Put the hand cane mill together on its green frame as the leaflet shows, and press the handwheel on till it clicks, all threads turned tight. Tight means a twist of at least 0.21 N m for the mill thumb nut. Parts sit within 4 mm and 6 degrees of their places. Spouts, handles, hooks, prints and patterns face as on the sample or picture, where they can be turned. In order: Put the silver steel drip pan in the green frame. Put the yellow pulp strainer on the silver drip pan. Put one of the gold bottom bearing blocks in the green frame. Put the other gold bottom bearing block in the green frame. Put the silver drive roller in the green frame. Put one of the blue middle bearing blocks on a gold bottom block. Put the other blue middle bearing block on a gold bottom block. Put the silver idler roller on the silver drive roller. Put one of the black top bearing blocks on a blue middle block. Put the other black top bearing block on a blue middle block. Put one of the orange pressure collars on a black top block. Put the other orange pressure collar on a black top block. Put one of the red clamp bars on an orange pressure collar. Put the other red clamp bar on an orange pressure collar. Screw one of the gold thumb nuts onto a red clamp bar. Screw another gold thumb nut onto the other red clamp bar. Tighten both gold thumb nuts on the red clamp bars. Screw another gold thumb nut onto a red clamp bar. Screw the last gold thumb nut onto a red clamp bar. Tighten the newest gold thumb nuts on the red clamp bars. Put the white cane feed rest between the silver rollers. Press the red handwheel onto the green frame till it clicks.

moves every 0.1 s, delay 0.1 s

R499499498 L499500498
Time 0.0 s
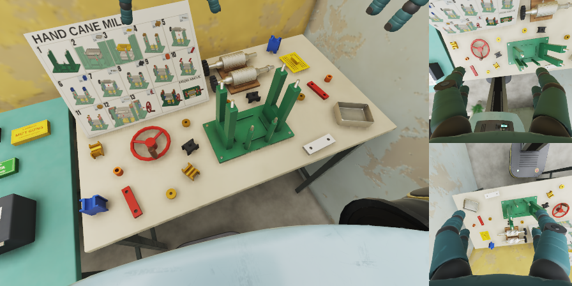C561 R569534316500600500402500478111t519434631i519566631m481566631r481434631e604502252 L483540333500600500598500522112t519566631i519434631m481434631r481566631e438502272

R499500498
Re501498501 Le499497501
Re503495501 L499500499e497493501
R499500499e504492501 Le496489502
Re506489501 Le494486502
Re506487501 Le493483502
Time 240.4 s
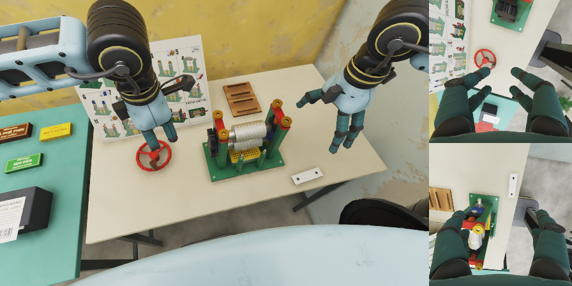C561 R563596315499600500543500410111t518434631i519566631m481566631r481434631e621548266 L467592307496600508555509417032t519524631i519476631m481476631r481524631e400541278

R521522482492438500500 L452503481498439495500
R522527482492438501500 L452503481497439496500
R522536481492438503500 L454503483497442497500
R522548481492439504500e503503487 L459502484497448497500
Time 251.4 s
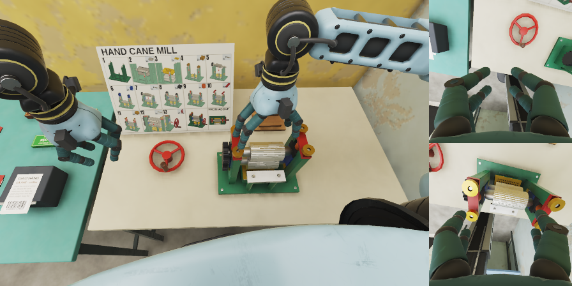C561 R529597309504598483598500522111t518436631i519564631m481564631r481436631e600548299 L440594297500600499598500522032t519524631i519476631m481476631r481524631e378544252

hold
hold
R499499498
hold
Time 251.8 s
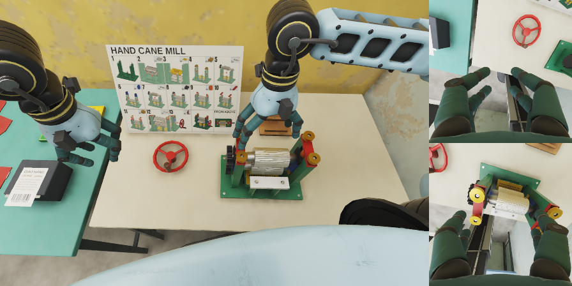C561 R529597309504598483598500522111t518436631i519564631m481564631r481436631e601548300 L441594297500600500598500522032t519524631i519476631m481476631r481524631e379544253

hold
hold
hold
hold
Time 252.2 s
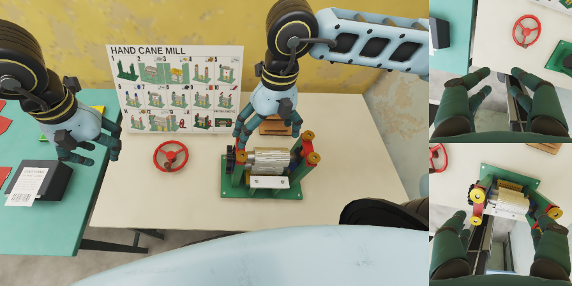C561 R529597310504598483598500522111t518436631i519564631m481564631r481436631e601548300 L440594297500600500598500522032t519524631i519476631m481476631r481524631e379544253

hold
hold
hold
R496495500500499500500t500498500i500502500m500502500r500498500
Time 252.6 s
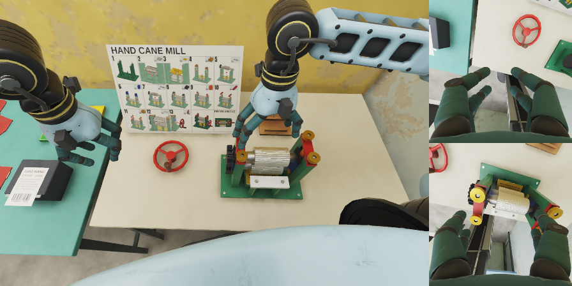C561 R529597310504598483598500522111t518436631i519564631m481564631r481436631e601548300 L441594297500600500598500522032t519524631i519476631m481476631r481524631e379544253

R488491501501498501500
R471494505502495501500r500498500
R452500509503491502500
R435507514504488503500
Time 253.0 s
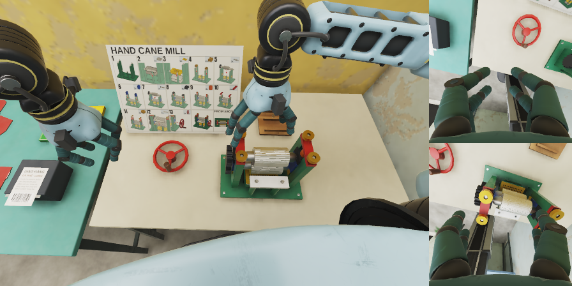C561 R523595311504599484597500525111t518434631i519566631m481566631r481434631e597547303 L440594297500600500598500522032t519524631i519476631m481476631r481524631e379544253

R424511516505486504500
R419513517506486504500
R418516516507485504500
R419522515507485504500e424504513
